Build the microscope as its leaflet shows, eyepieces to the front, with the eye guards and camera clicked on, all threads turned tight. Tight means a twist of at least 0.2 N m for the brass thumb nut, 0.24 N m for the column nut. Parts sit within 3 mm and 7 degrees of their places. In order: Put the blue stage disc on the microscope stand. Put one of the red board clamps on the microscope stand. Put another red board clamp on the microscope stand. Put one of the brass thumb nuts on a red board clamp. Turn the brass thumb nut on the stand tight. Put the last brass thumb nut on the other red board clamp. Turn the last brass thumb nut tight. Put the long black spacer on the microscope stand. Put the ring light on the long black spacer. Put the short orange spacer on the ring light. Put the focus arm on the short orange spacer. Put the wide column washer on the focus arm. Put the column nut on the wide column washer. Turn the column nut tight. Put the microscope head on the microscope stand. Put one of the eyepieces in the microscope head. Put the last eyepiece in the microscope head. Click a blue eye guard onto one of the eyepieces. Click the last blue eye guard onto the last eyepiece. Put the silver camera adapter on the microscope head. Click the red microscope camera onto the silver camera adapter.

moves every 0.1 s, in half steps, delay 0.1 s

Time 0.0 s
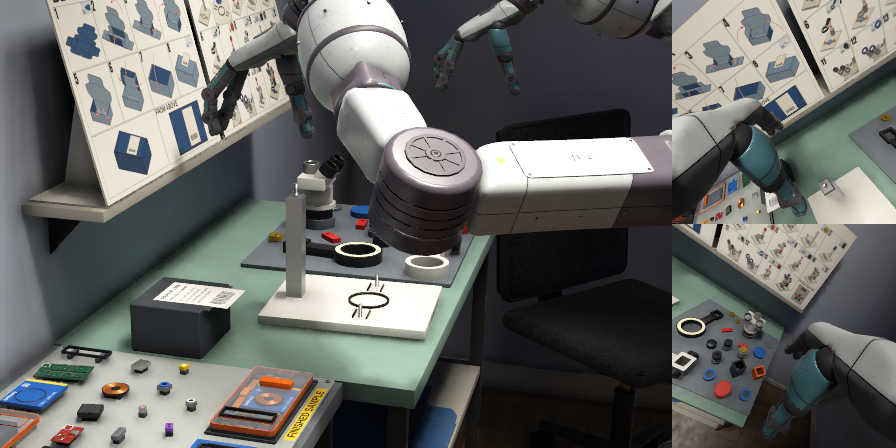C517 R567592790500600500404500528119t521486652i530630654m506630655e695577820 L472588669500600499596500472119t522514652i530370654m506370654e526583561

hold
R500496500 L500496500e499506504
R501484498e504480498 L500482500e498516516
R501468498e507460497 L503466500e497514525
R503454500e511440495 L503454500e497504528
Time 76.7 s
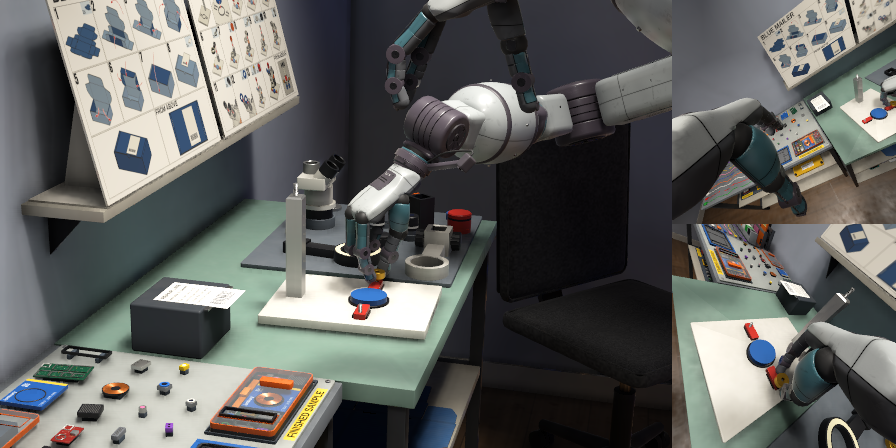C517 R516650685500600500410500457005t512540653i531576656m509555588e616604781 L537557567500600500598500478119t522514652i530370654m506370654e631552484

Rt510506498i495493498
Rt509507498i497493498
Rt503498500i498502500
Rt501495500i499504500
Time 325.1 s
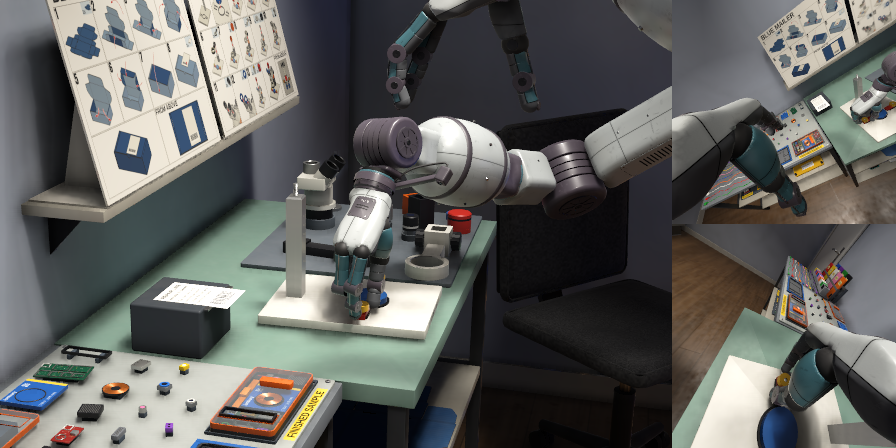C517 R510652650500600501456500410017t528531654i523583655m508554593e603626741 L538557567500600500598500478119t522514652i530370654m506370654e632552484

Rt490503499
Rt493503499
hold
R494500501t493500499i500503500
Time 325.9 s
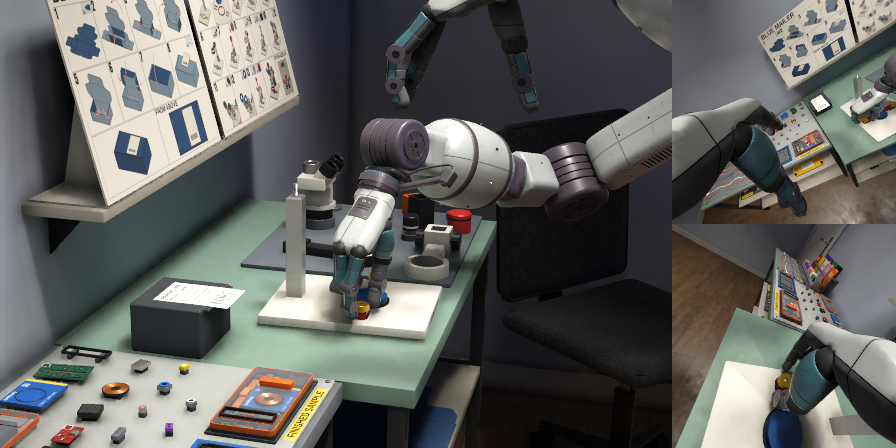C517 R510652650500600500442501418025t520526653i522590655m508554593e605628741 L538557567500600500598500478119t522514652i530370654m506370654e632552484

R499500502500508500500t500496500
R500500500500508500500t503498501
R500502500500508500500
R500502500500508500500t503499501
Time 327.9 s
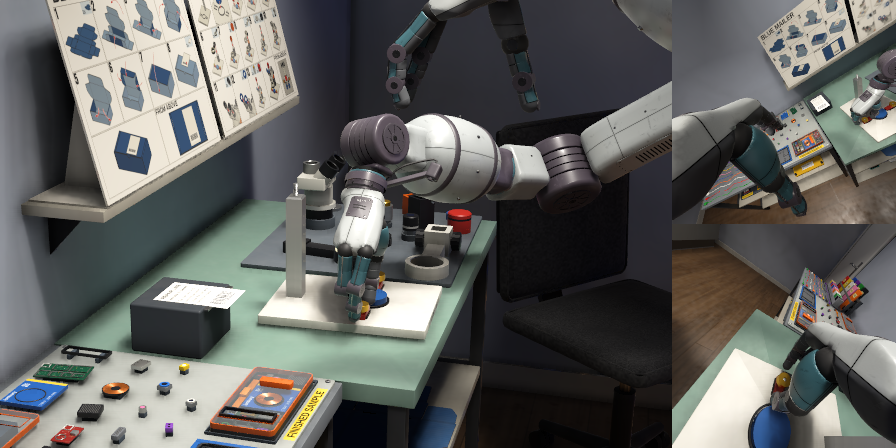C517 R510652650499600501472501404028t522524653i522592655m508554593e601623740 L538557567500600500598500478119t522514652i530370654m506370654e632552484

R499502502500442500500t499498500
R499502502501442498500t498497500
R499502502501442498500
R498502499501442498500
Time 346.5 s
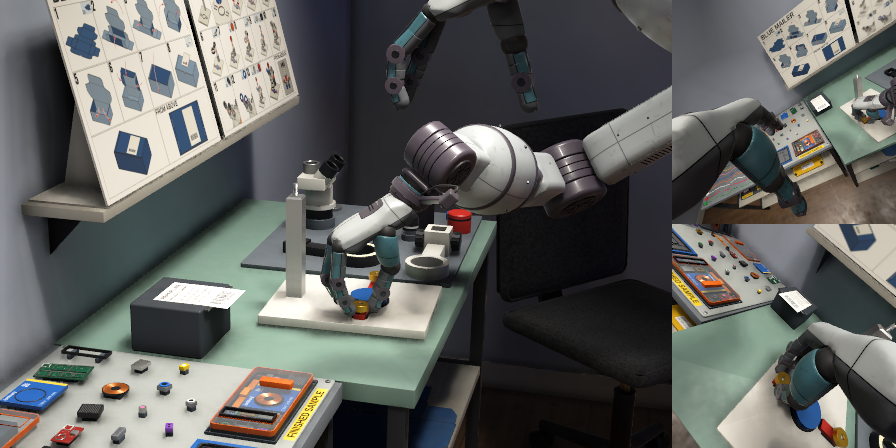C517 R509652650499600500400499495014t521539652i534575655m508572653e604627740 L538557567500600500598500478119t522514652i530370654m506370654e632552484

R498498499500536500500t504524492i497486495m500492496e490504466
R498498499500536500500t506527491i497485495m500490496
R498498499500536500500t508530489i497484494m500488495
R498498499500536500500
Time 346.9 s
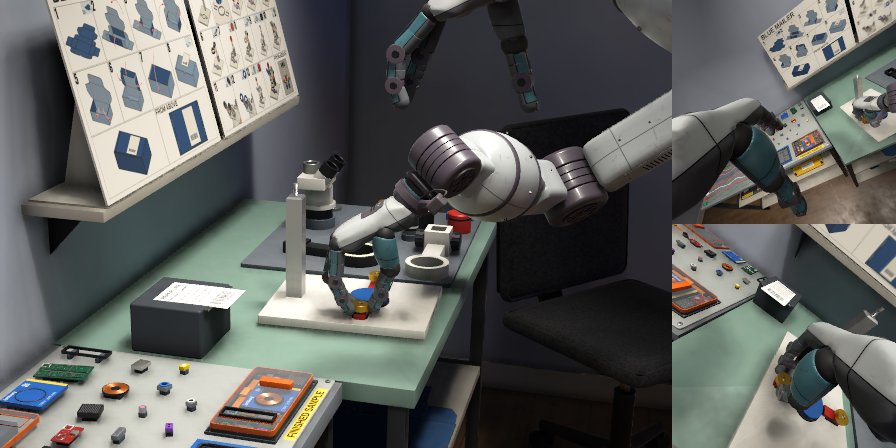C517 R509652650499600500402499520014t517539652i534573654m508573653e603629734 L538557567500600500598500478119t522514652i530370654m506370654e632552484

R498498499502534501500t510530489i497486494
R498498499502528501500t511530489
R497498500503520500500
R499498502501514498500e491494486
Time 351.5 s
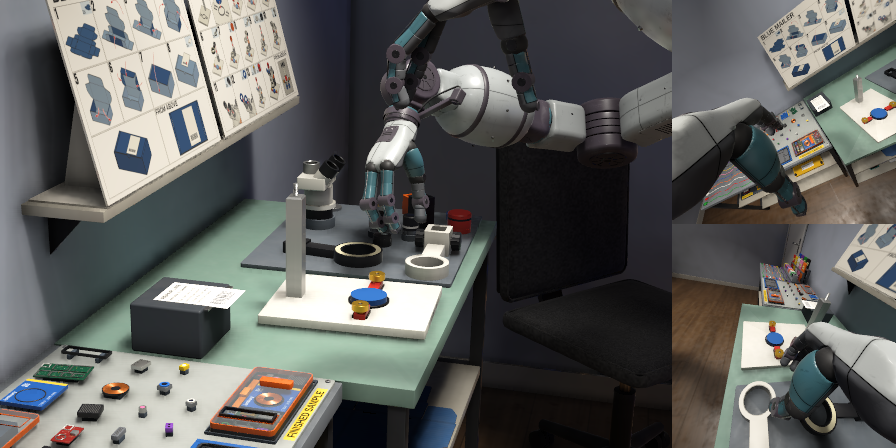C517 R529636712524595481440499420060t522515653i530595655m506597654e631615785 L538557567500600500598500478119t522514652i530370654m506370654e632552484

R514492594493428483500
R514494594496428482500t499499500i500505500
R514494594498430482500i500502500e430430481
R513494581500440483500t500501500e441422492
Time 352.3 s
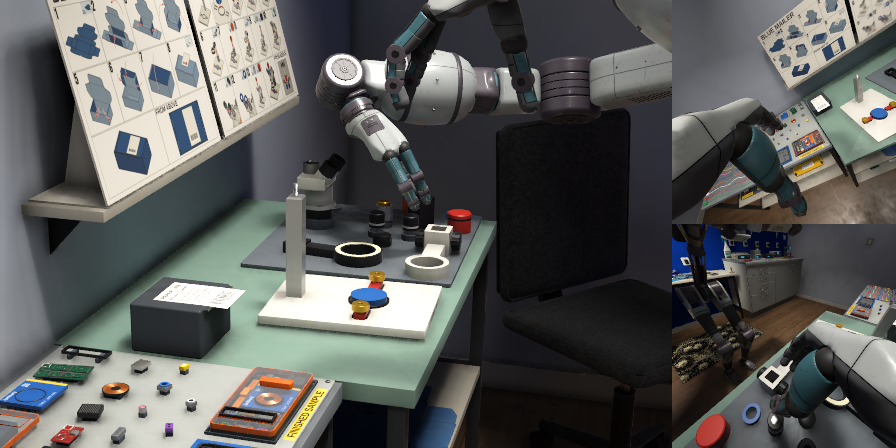C517 R536633745548587506516498401056t521519653i530596655m506596654e610593781 L538557567500600500598500478119t522514652i530370654m506370654e631552484

R511498560503466492500e468390504
R513500561503466492500e469396495
R512498563505466494500e468400487
R513502571505466494500e468406479
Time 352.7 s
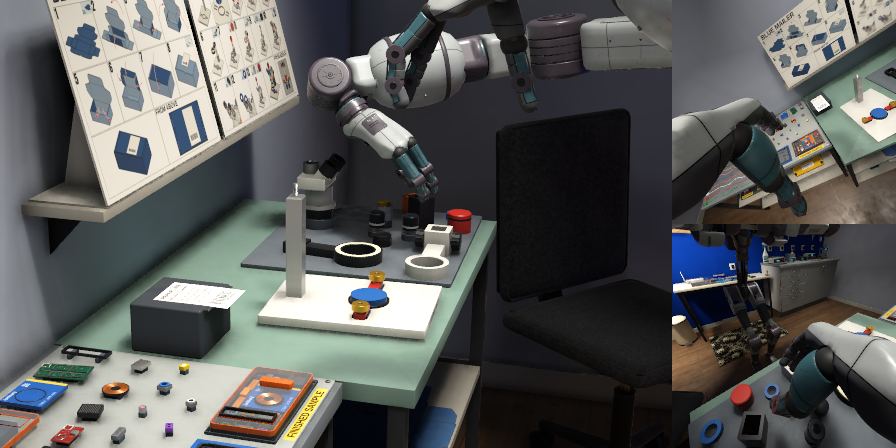C517 R538633758550584520540498408056t521519653i530596655m506596654e604572781 L538557567500600500598500478119t522514652i530370654m506370654e632552484

R514504579505468494500e470420476
R512512573504478495500e481454482
R507520552e490490490
R505520528
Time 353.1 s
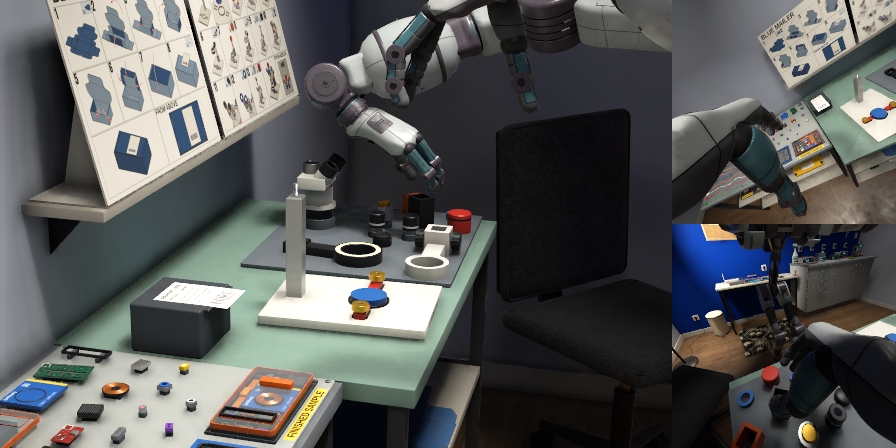C517 R541634771548582530555498416056t521519653i530596655m506596654e599557778 L538557567500600500598500478119t522514652i530370654m506370654e632552484

hold
hold
hold
hold
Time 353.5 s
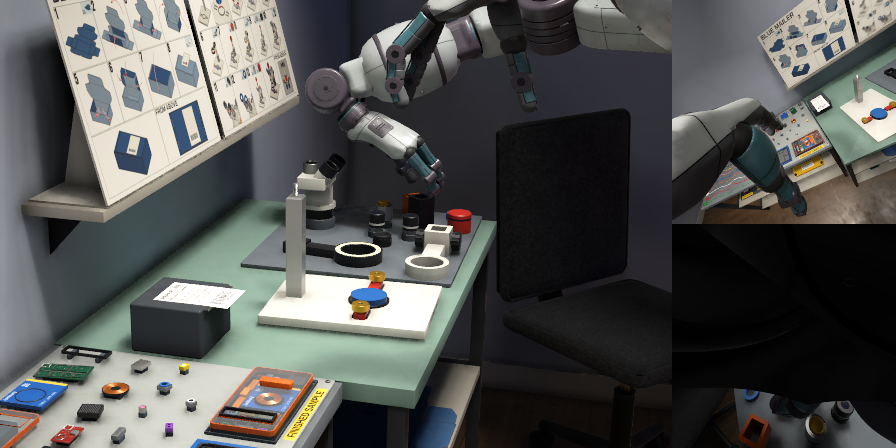C517 R541636775548582531556499417056t521519653i530596655m506596654e599558778 L538557567500600500598500478119t522514652i530370654m506370654e632552484

R499516502
R499534502
R499546502
R500546500501498498500
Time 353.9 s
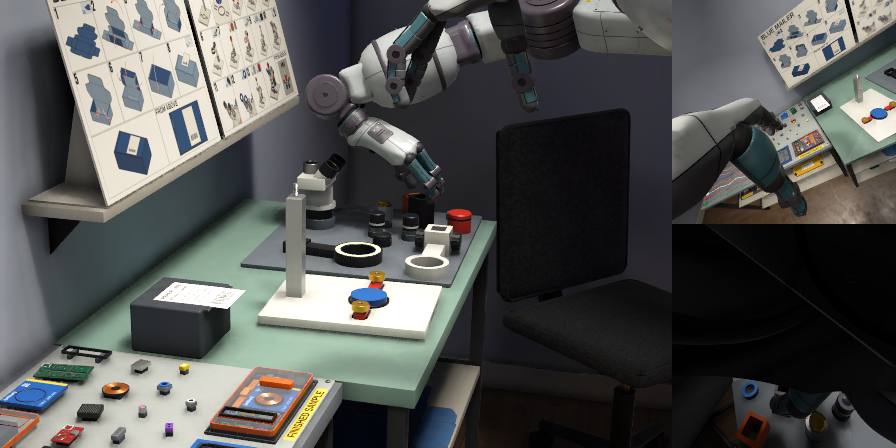C517 R541640775548582531556499417056t521519653i530596655m506596654e598560777 L538557567500600500598500478119t522514652i530370654m506370654e632552484

R500540500
R501532498
R500516500
Re495498496
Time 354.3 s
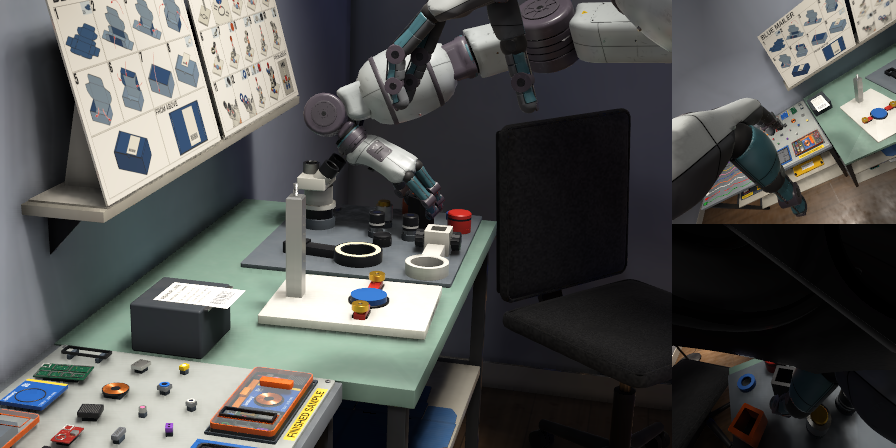C517 R541648775548581532556499417056t521519653i530596655m506596654e597565774 L537557567500600500598500478119t522514652i530370654m506370654e632552484

hold
hold
Rt500502500i500498500m500499500
Rt500505500i500495500m500495500
hold
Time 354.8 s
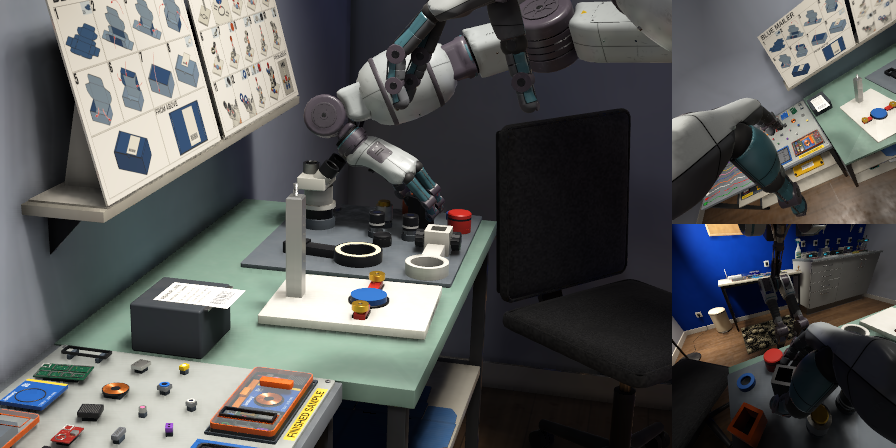C517 R541648775548582532556499417055t521520653i530596655m506596654e597565774 L538557567500600500598500478119t522514652i530370654m506370654e632552484

Rt500504500i500495500m500495500
Rt500504500i500495500m500495500
Ri500495500m500495500
Rt500504500i500495500m500495500
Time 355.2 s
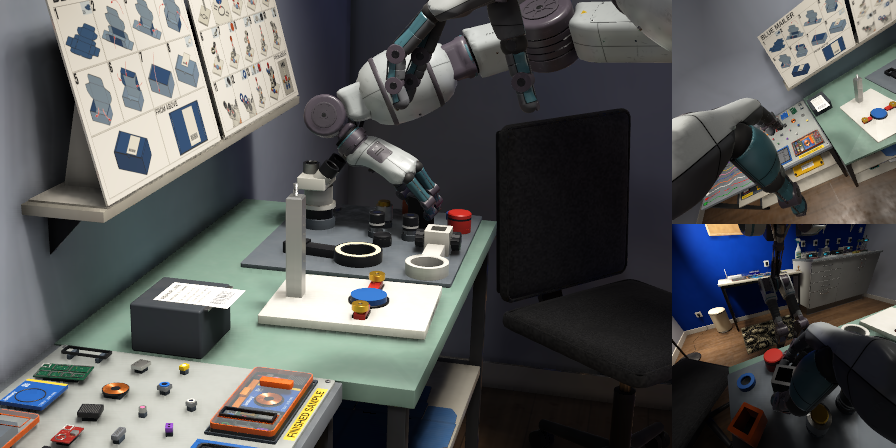C517 R541648775548582532556499417043t522525653i530589655m506589654e597565774 L538557567500600500598500478119t522514652i530370654m506370654e632552484

Rt500504500i500495500m500495500
Rt500504500i500495500m500495500
Rt499500500i500499500m500501500
Rt500507499i500497499m500499499
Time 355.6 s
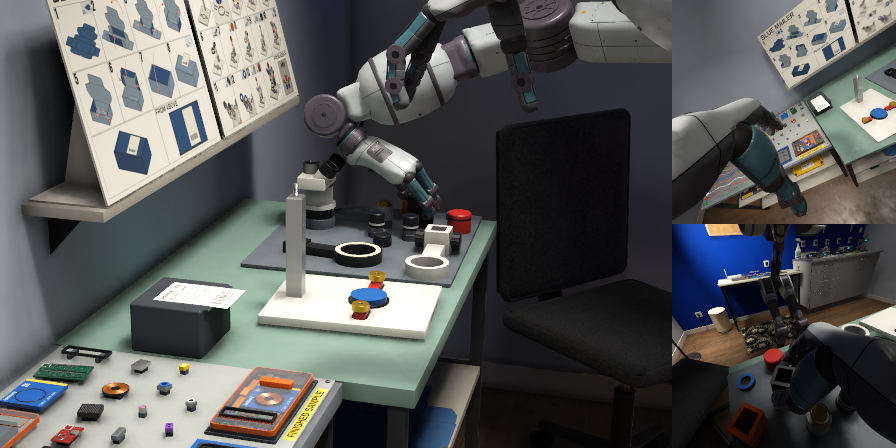C517 R541648775548582532556499417035t522528653i530584655m506584655e597565774 L538557567500600500598500478119t522514652i530370654m506370654e632552484

Rt501514497i500493498m500497499
Rt502518496i500490497m500494498
Ri500490497
Rt501517496i500488497m500493498
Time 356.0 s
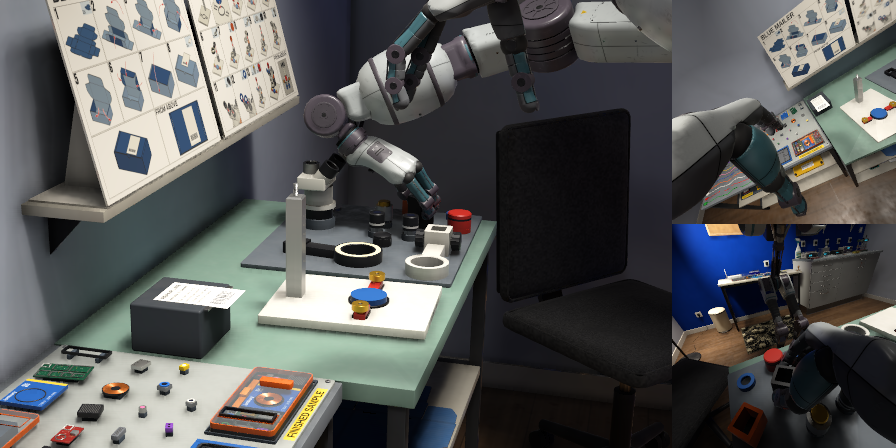C517 R541648775548582532556499417033t522530653i530583654m506584654e597565774 L538557567500600500598500478119t522514652i530370654m506370654e632552484

hold
hold
R500484500
R498466499500502500500
R495444494500510500500
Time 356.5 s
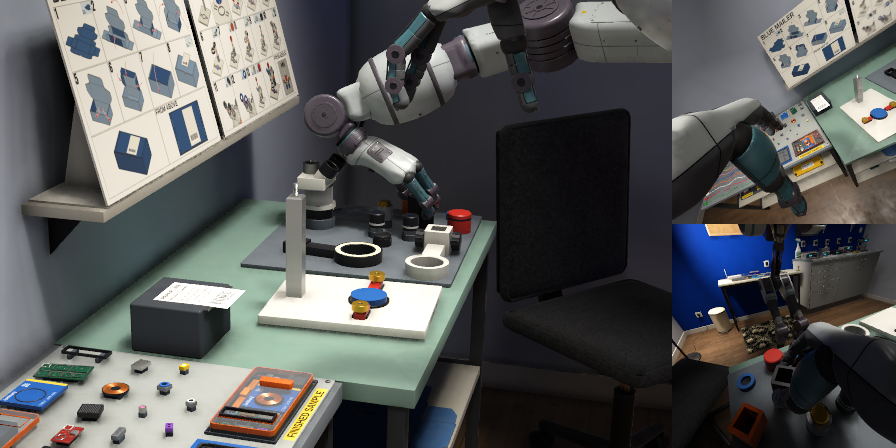C517 R541647775548581532556499417033t521530653i530583654m506584654e597565774 L537557567500600500598500478119t522514652i530370654m506370654e632552484

R491430486500522500500e508466513
R479416470500536500500e507462510
R468408452500548500500e504464508
R458410432498560499500e506472509
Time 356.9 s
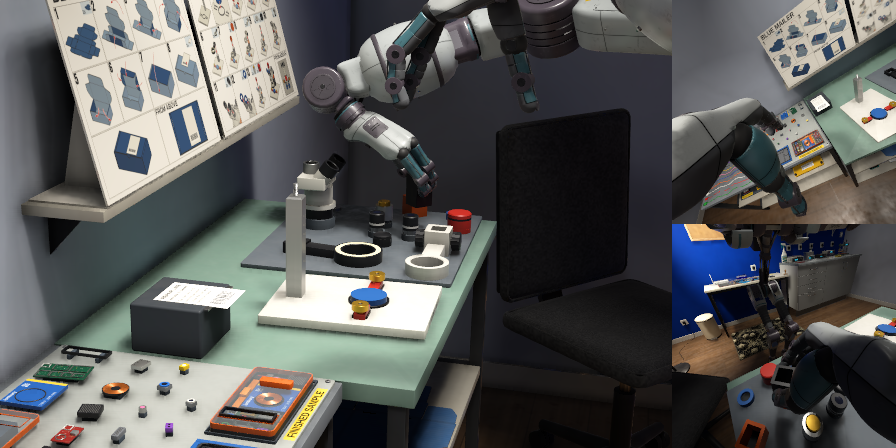C517 R539634772552582525544499410033t521530653i530583654m506584654e598558777 L538557567500600500598500478119t522514652i530370654m506370654e632552484

R448416421498568499500e512474514
R448428415498572499500e520476524
R448438415500574500500e535490540
R449448414500576500500e549510552
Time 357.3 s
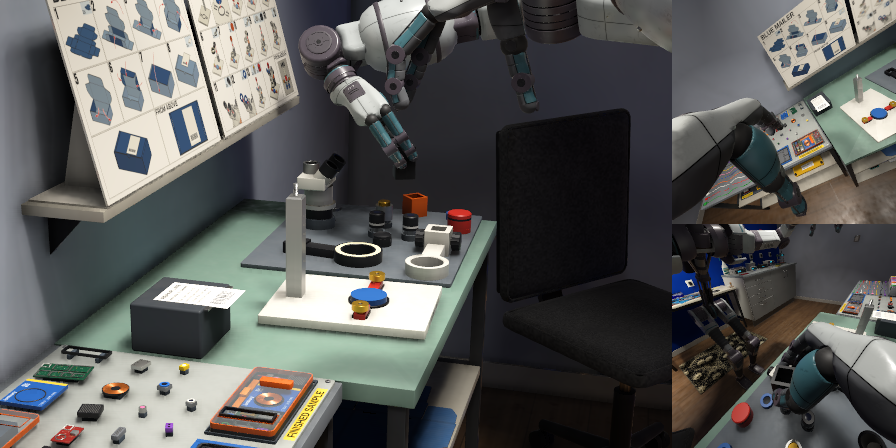C517 R529616756558581500501499400033t521530653i530583654m506584654e600552779 L537557567500600500598499478119t522514652i530370654m506370654e632552484

R452456413497576500500e558528559
R452458413496576502500e563530560
R452462413499576502500e562514554
R451464411499576502500e555494547
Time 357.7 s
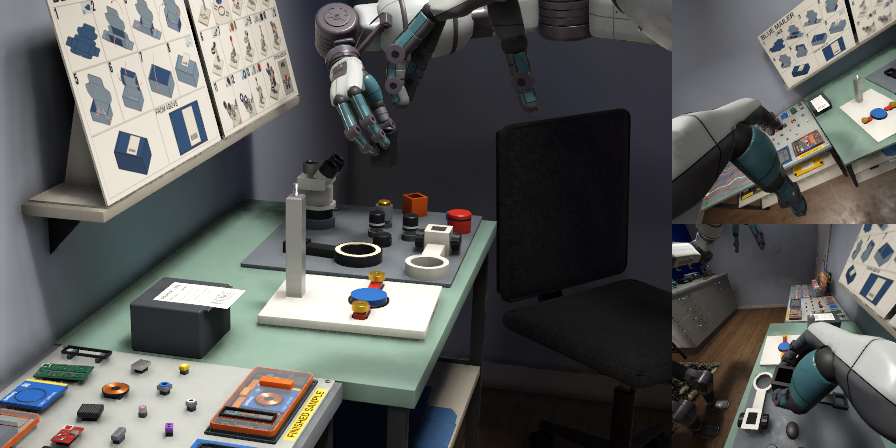C517 R519607737552581472452500412033t521530653i530583654m506584654e610555789 L538557567500600500598500478119t522514652i530370654m506370654e632552484

R451466408498576503500e546472538
R451472403500576503500e539458528
R450472402500574503500e521440512
R455478408499566504500e502428497
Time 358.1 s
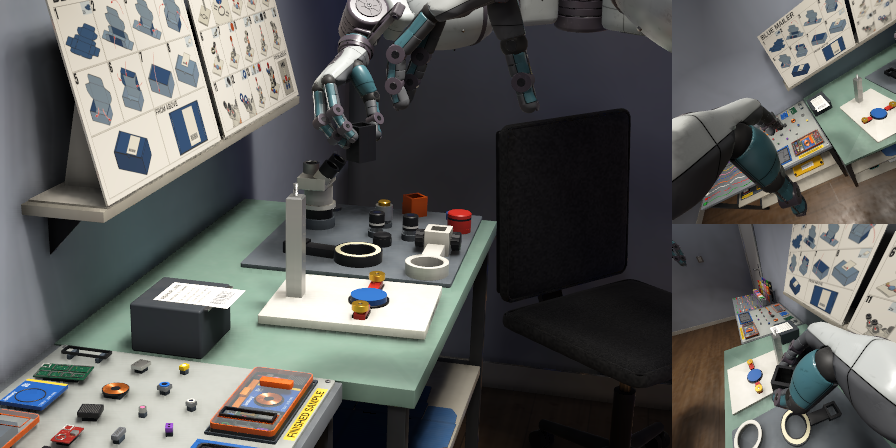C517 R508600718531581450415501448033t521530653i530583654m506584654e618550796 L538557567500600500598500478119t522514652i530370654m506370654e632552484

R459486416499556504500e491416481 Le497504500
R462486423500550503500e481396464
R466486431500542503500e471384447
R473496441502534501500e468386435
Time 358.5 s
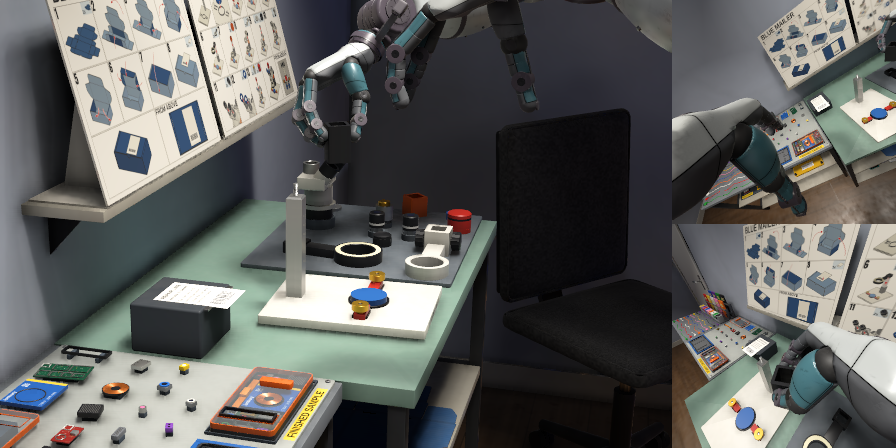C517 R498595700508581442401500486033t521530653i530583654m506584654e616533792 L537556567500600500598500479119t522514652i530370654m506370654e631552484

R473494446500530503500e468374418
R473496449502530501500
R475494452502526501500e466364377
R476496458504520501500e469402389
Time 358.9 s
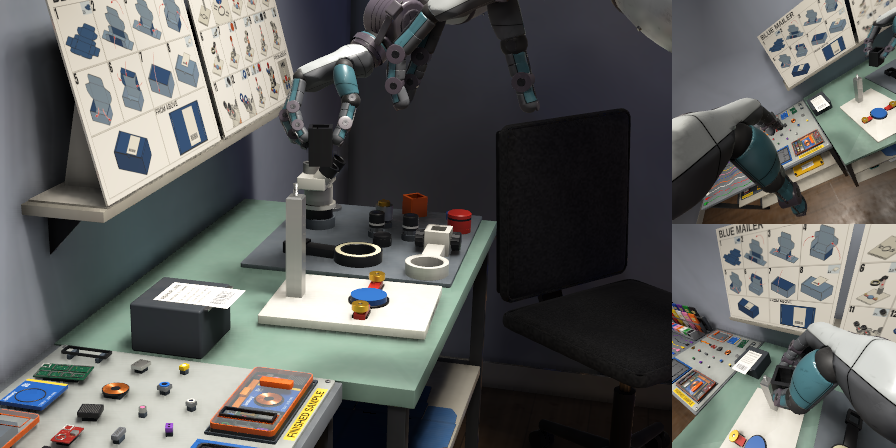C517 R492594688495580441400500508033t521530653i530583654m506584654e609509776 L538557567501600500598499478119t522514652i530370654m506370654e632552484

R478500459504516501500e472454426
R478502459502516501500e477504471
R476512461500512500500e473544500
R476528465e469568512
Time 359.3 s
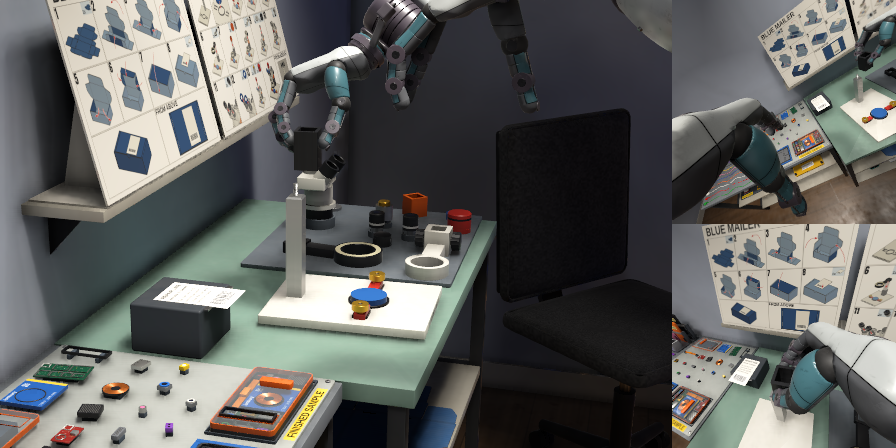C517 R487594679487581443402499521033t521530653i530583654m506584654e604498761 L538557567500600500598500478119t522514652i530370654m506370654e632552484

R482538474t502517496i499489497e475574521
R492546487e483576530
R500536497
hold
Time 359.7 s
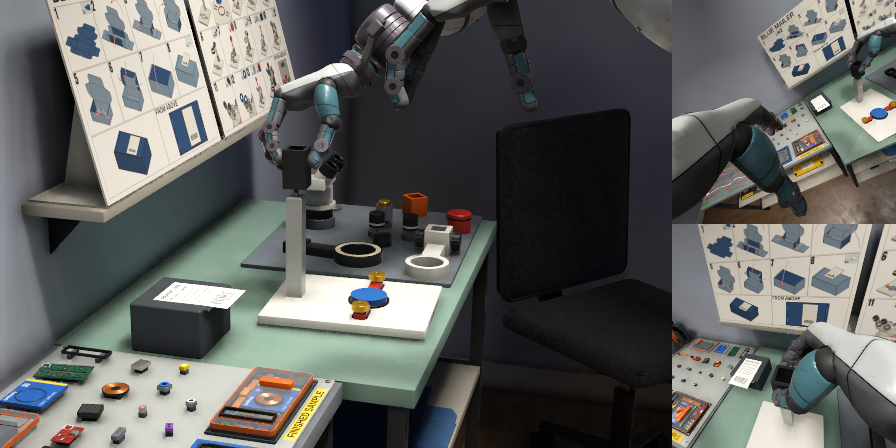C517 R483601674487581444403500523032t522530653i530583654m506583654e599512764 L537557567500600500598499478119t522514652i530370654m506370654e632552484

hold
hold
hold
R498502499502500501500
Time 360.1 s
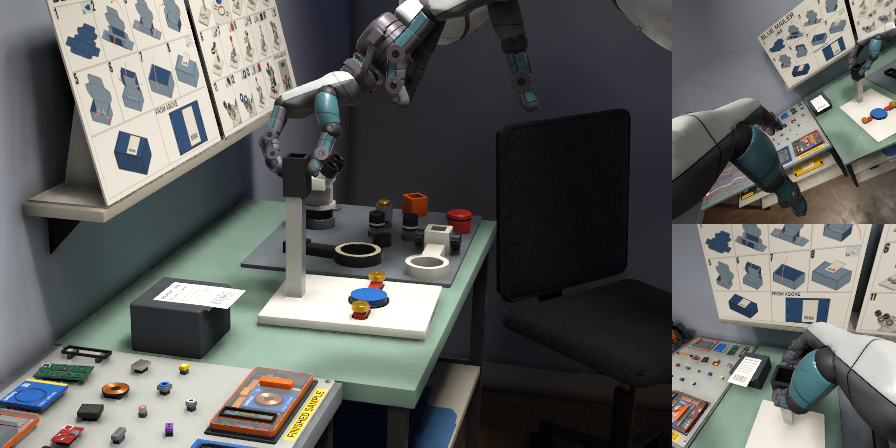C517 R483603674486581443403500523032t522530653i529583654m506583654e598515765 L538557567500600500598500478119t522514652i530370654m506370654e632552484

R500502497502500504500
R499500494
R501500496502500501500e500514507
R500502497e499520509
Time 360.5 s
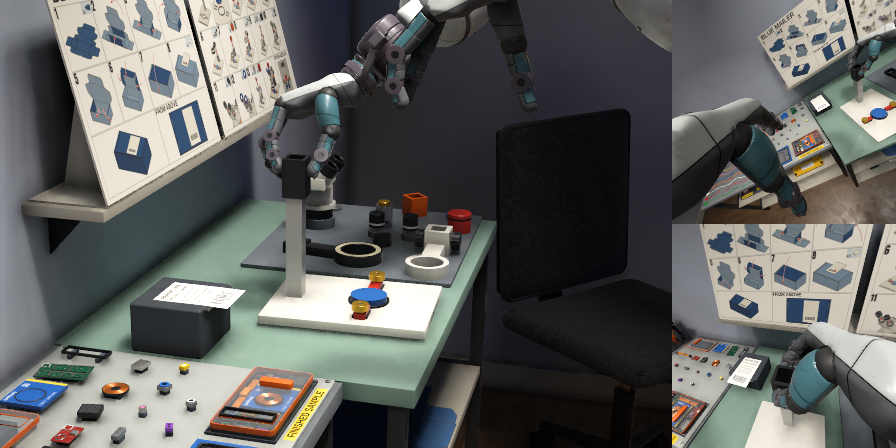C517 R483603673485581444403498523032t522530653i529583654m506583654e598516766 L537557567500600500598500478119t522514652i530370654m506370654e632552484

R500508500e499524512
R500510500e499524512
R500512500
R500512500
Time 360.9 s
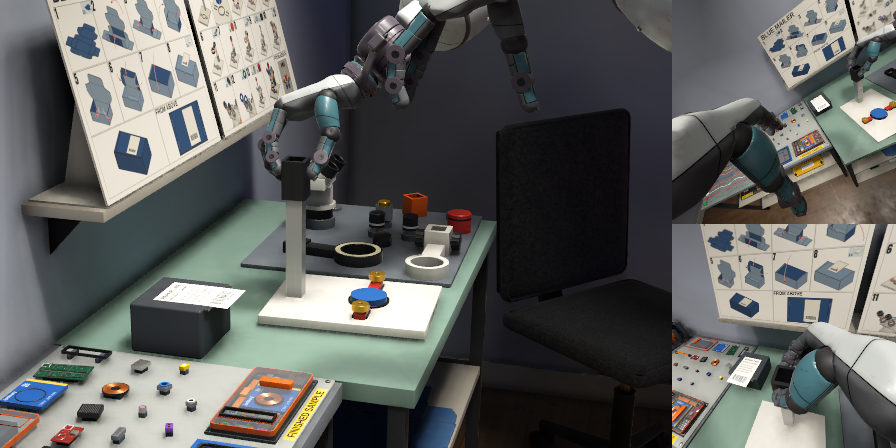C517 R483604673485582445403498523032t522530653i529583654m506583654e598520768 L538557567500600500598500478119t522514652i530370654m506370654e632552484

R501510498
hold
hold
hold
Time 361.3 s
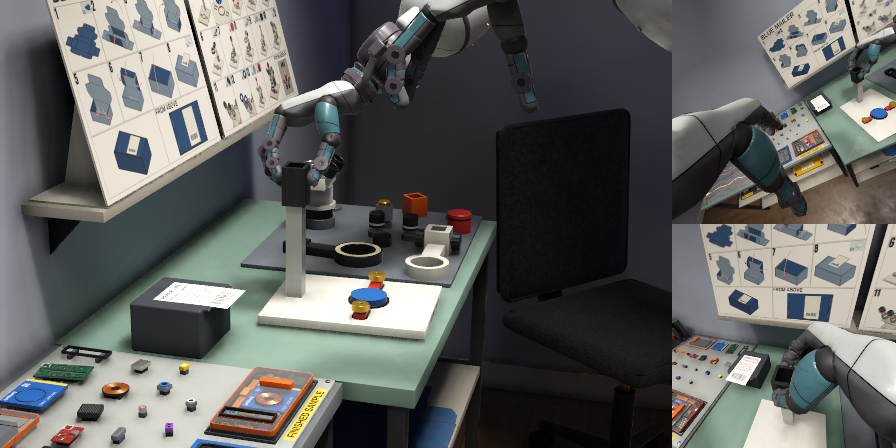C517 R483607673485582445403498523032t522530653i529583654m506583654e597523768 L537557567500600500598500478119t522514652i530370654m506370654e632552484

R500520500
R499542502
R500568503e488550503
R499578502e486558502
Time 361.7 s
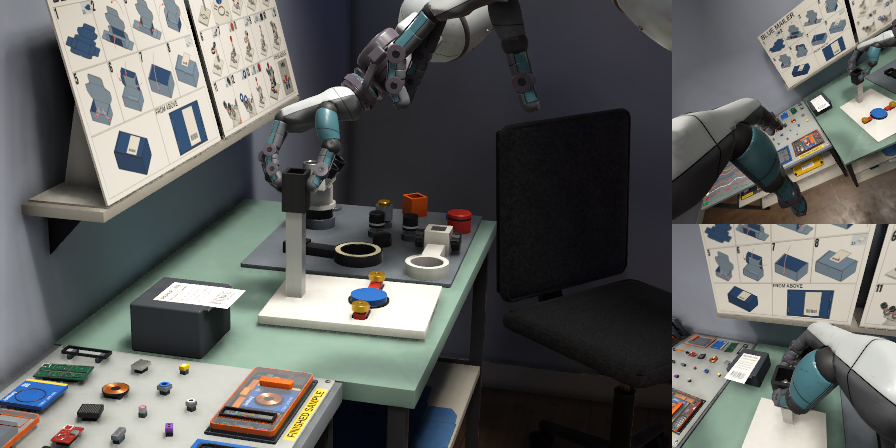C517 R483610673485582445403498523032t522530653i529583654m506583654e596526769 L538557567500600500598500478119t522514652i530370654m506370654e632552484

R500588500e486568502 Le499500502
R500590500e488578503
R501584498e492572504
R500574500e491562499
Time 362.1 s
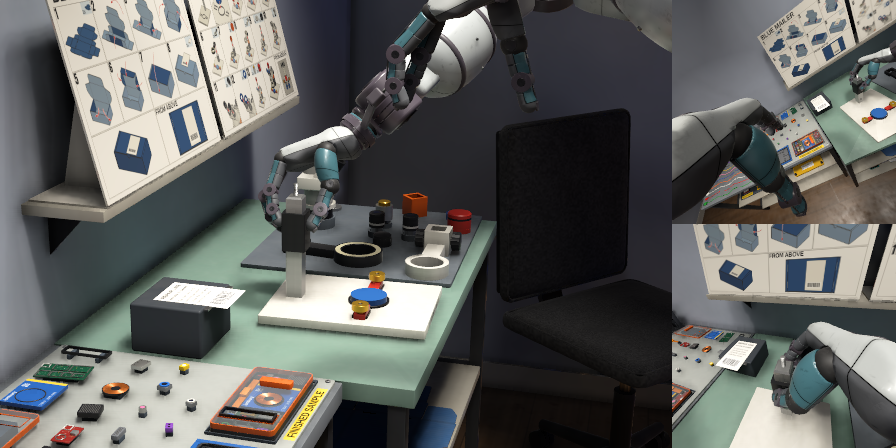C517 R483628673485582445403498523032t522530653i529583654m506583654e594539769 L538557567500600500598500478119t522514652i530370654m506370654e632552484

R501562498
R501550498
R500538500
R500530500
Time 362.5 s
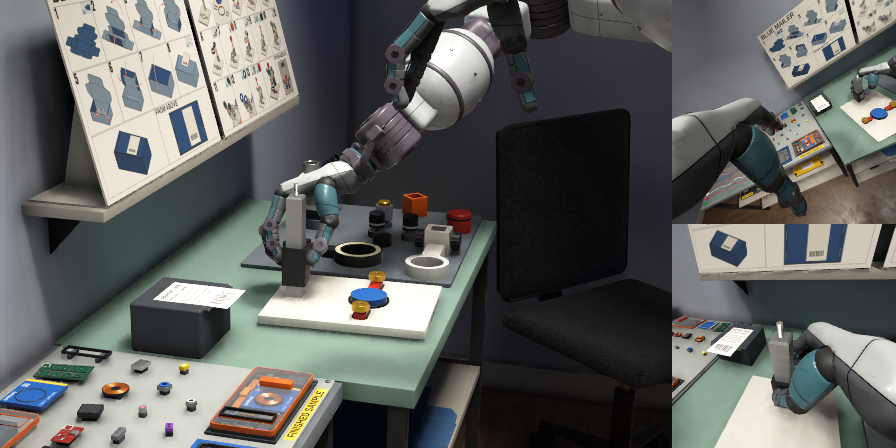C517 R483641673485582445403498523032t522530653i529583654m506583654e593550769 L537557567500600500598500478119t522514652i530370654m506370654e632552484

hold
hold
R500498500
hold
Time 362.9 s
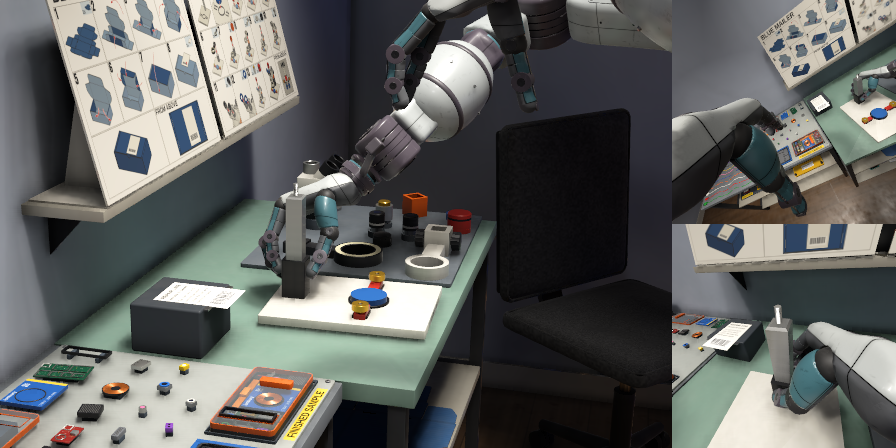C517 R483645673485582445403498523032t522530653i529583654m506583654e592554769 L537557567500600500598500478119t522514652i530370654m506370654e632552484

Rt501513497i500492498m501495498
Rt500504499i500497499m500498499
R501498498t500499500i500501500m500501500
R501496498
R500492500i500501500m500501500
R500486500t500499500m500501500
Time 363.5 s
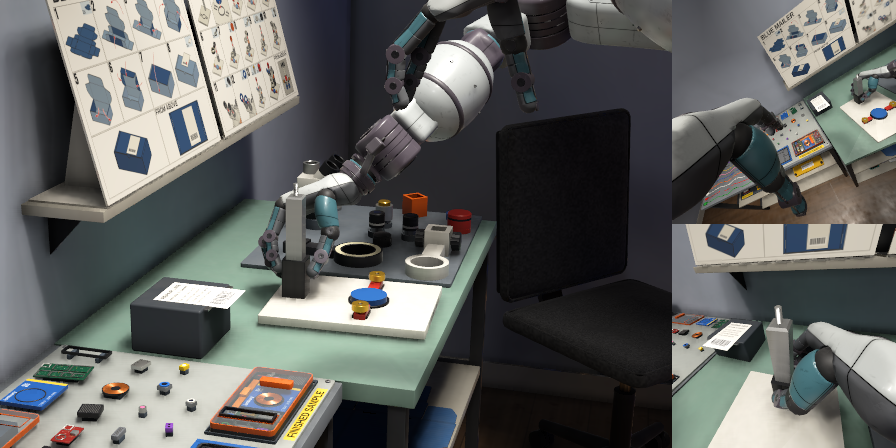C517 R483645673485582445403498524036t521528653i529584654m506585654e592554769 L537557567500600500598500478119t522514652i530370654m506370654e632552484

R500480500t500497500i500503500m500503500e502480501
R500470500t500493500i500508500m500507500e502472501
R500462500t500491500i500511500m500510500e501462498
R499456502t500495500i500508500
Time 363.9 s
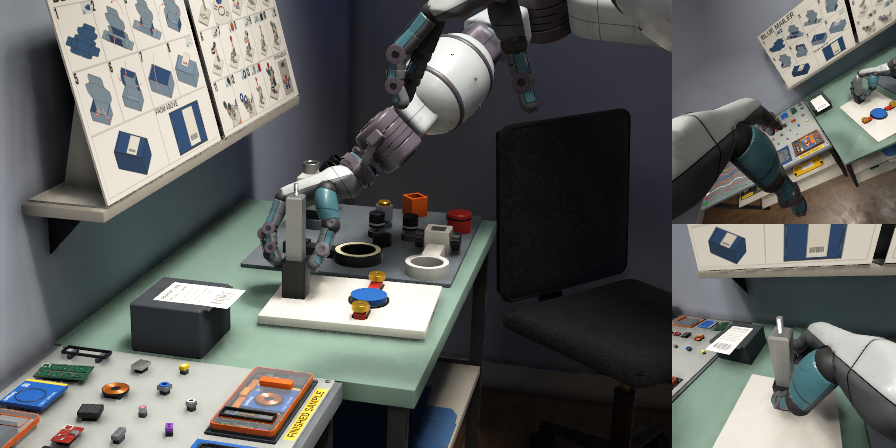C517 R483641673485582445403498523043t521525653i529588654m506589654e593550769 L538557567500600500598500478119t522514652i530370654m506370654e632552484

R500456500
R502474501
hold
hold
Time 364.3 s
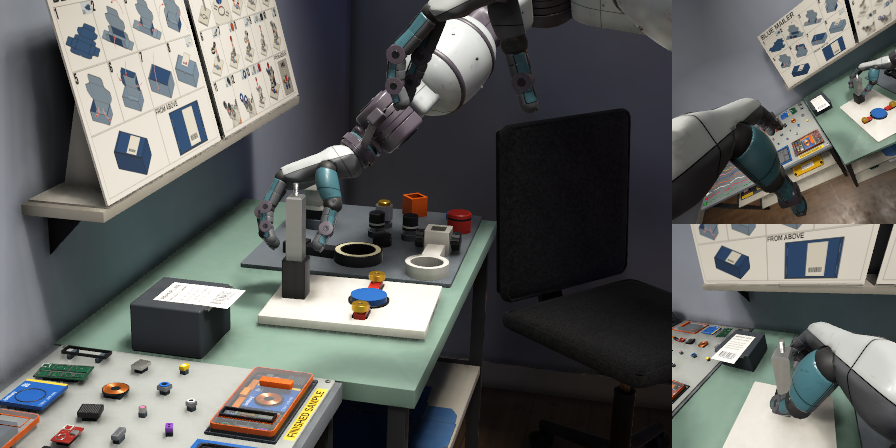C517 R483632673485582445403498524056t521520653i529596654m506596654e593544769 L538557567500600500598500478119t522514652i530370654m506370654e632552484

hold
hold
R509498521504512501500t500503500i500499500m500498500
R517500544510526497500t500502500i501500500m501500500e518502526
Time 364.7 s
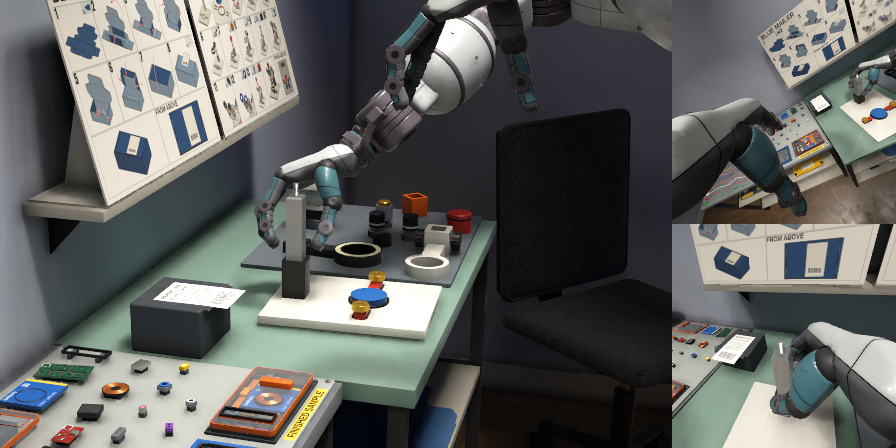C517 R483633673485582445403498524056t521520653i529596654m506596654e593543769 L537557567500600500598500478119t522514652i530370654m506370654e632552484

R523504564514544495500t501506500i500497500m500498500e516496522
R524506566516556492500t500501500i500499500e503486502
R522508565518564488500m500499500e488484482
R518508560521566485500t500507499i500495499m500497499e475480462
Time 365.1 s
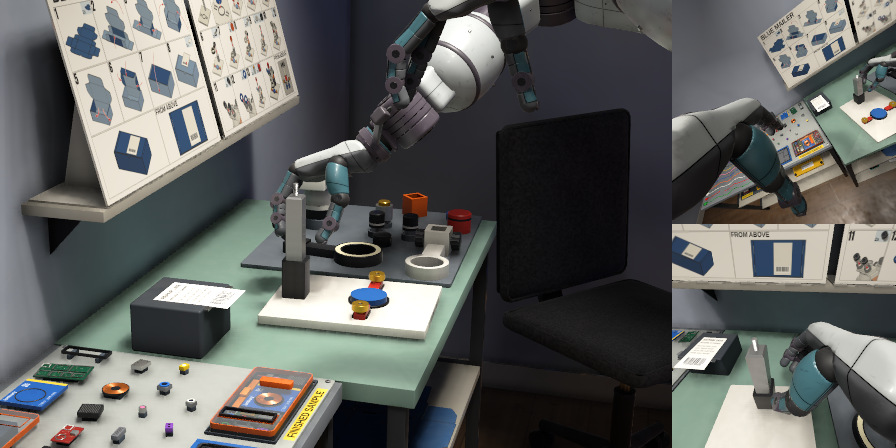C517 R487633685474586457413498549050t522524653i530594654m506594654e596543773 L538557567500600500598500478119t522514652i530370654m506370654e632552484

R516510556520566482500t500501500i500499500m500499500e470482453
R516510556517566480500t500502500i500498500m500499500e464490444
R513512557515566479500t500497501i500500501e465498445
R511510557514566478500e465502443
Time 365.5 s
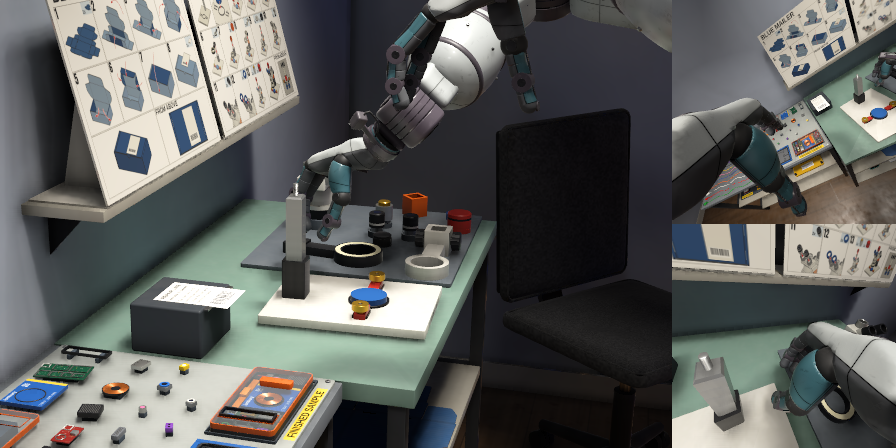C517 R490635698470593480443499582046t521526653i530592654m506593654e591541766 L538557567501600500598499478119t522514652i530370654m506370654e632552484

R509514556510566475500t500498500e465514443
R505512558508568476500e470522449
R507516562504568474500e474530454
R505520568502566474500e476538458
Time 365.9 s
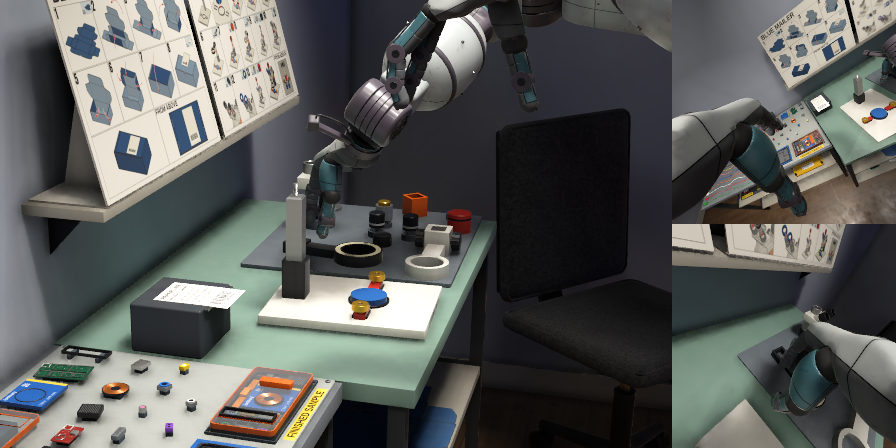C517 R493638711479598498486499599048t521524653i530592655m506593654e586543756 L538557567500600500598500478119t522514652i530370654m506370654e631552484

R502522573499564474500e479540460
R498528575498558479500
R496532561498540486500
R494532543499520492500
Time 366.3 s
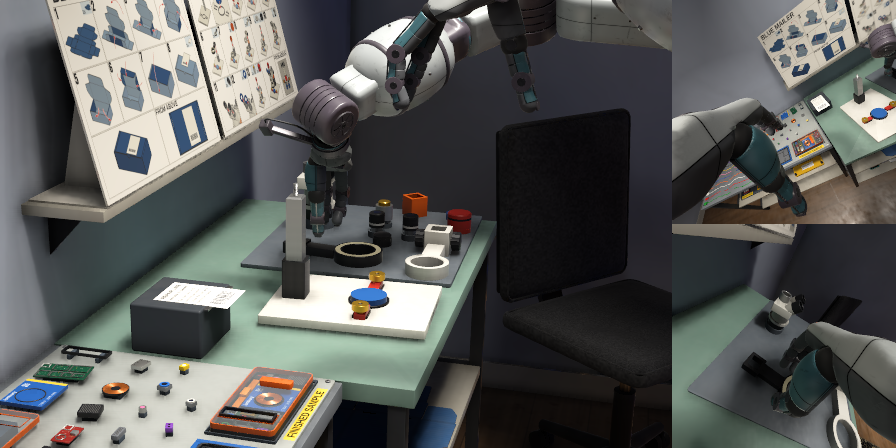C517 R494642726496600502530499595048t521524653i530592655m506593654e582551749 L538557567500600500598500478119t522514652i530370654m506370654e632552484

R495520521
hold
R500500500502500501500
R500498500
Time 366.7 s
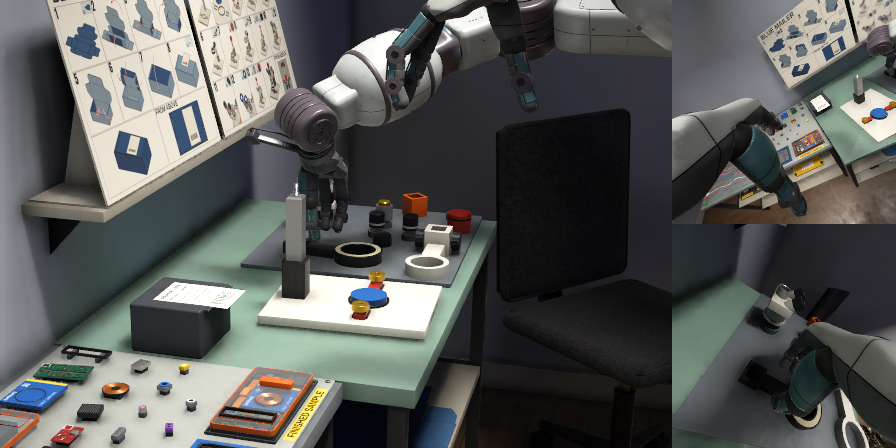C517 R493647732501600501538499592048t521524653i530592655m506593654e581556748 L537557567500600500598500478119t522514652i530370654m506370654e632552484

R500502500
R497518498
R497534498500500503500
R497540498
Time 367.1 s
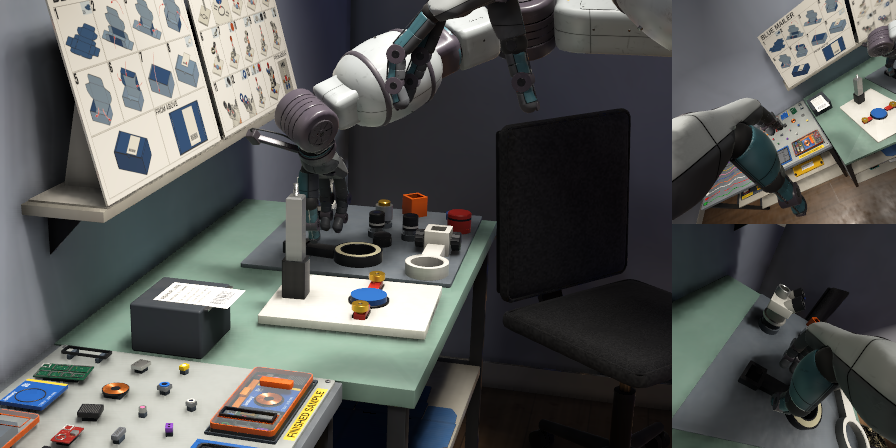C517 R493648732500600501539499592048t521524653i530592655m506593654e581557747 L538557567500600500598500478119t522514652i530370654m506370654e632552484

R500534500
R500522500
R500508500
hold
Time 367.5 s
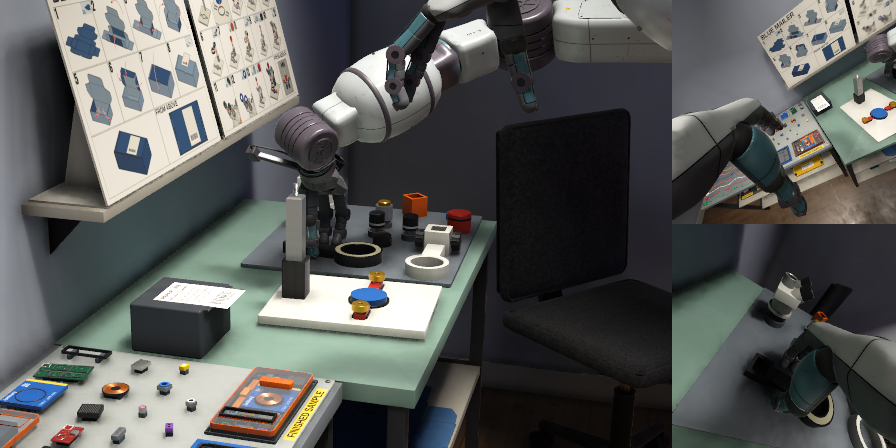C517 R493655731499600502539499592048t521524653i530592655m506593654e580561746 L537557567500600500598500478119t522514652i530370654m506370654e632552484

hold
Rt500502500i500497499m500499500
Rt500505500i500494499m500496500
Ri500495500m500496500
Rt500504500i500496500m500496500
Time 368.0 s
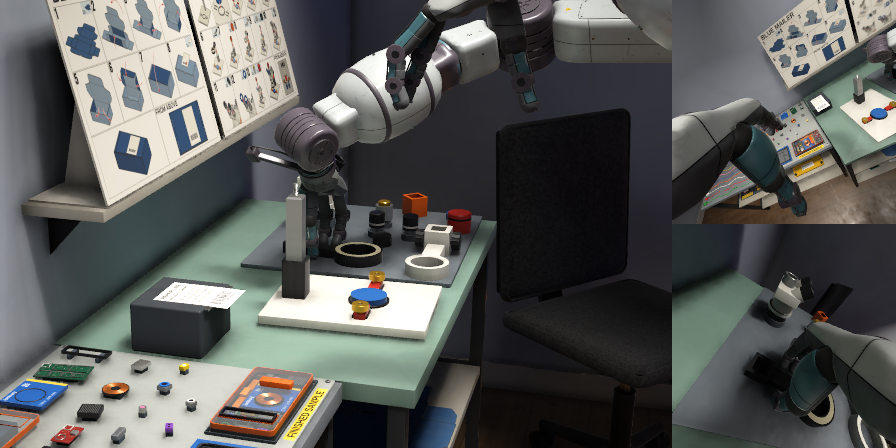C517 R493655731499600502539499592044t521526653i530589654m506591654e580561746 L538557567500600500598500478119t522514652i530370654m506370654e632552484

Rt500504500i500496500m500496500
Ri500496500m500496500
Rt500504500i500496500m500496500
Rt500504500i500496500m500496500
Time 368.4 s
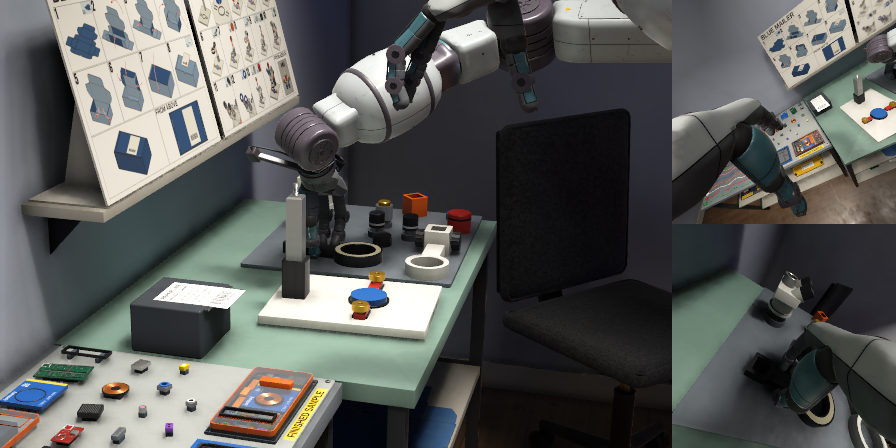C517 R493655731499600502539499592033t521531653i530583654m506586654e580561746 L538557567500600500598500478119t522514652i530370654m506370654e632552484

Rt500504500i500496500m500496500
Rt500504500i500496500m500496500
Rt500499500i500501500m500496500
Rm500499500
